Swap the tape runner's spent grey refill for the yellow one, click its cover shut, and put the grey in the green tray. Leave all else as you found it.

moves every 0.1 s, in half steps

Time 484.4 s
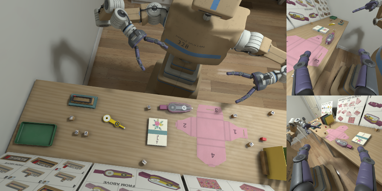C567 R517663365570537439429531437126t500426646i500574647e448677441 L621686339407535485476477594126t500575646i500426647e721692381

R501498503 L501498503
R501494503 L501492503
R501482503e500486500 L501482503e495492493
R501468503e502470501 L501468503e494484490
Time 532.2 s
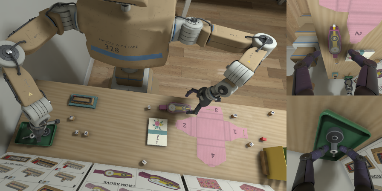C567 R375713284456589486531500405028t500478646i500522646e386623335 L564700321460592502495500400076t500547646i500454646e624636362

R507426513 L499496502
R516420522t500493500i500507500
R531422535t500491500i500509500e508440520
R546430549e520430522
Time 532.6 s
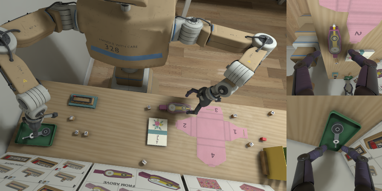C567 R380697290457589485531499405041t500471646i500528646e385612339 L564699321460592502495500400076t500547646i500454646e624636362

R556438561e526430523
R555450563e531436523
R547462557e528450519
R534476543
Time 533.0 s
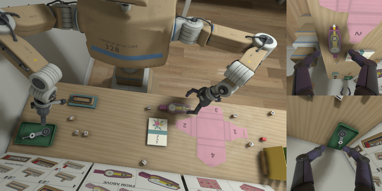C567 R391688301456589485531499405046t500469646i500531646e390598344 L564700321460592502495500400076t500547646i500454646e624635362

R519488524
R506496510
hold
hold
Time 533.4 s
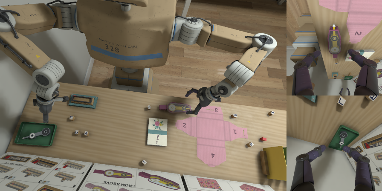C567 R392687303456589486531500405046t500469646i500531646e391597345 L564699321460592502495500400076t500547646i500454646e624635362

hold
hold
hold
hold
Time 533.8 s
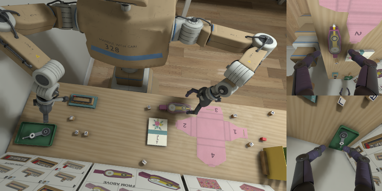C567 R392687303456589486530500405046t500469646i500531646e391597345 L564699321460592502495500400076t500547646i500454646e624635362

hold
hold
hold
hold
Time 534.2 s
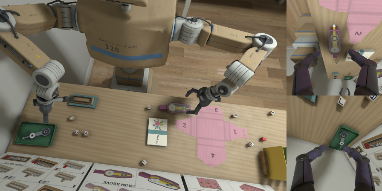C567 R392687303456589486530500405046t500469646i500531646e391597345 L564699321460592502495500400076t500547646i500454646e624635362

done
